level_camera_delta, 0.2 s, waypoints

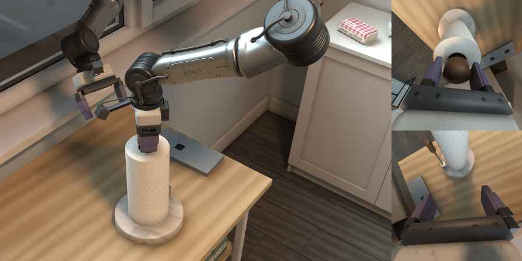R -195 822 1083, 41 74 -53, -80 0 -60, 94. L -76 779 919, 0 100 0, -15 0 99, 57. Base. Camera 1843, 3 63 77, 100 -5 0

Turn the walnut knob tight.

R500500500499499500499 L500500500500476500500 B500500500
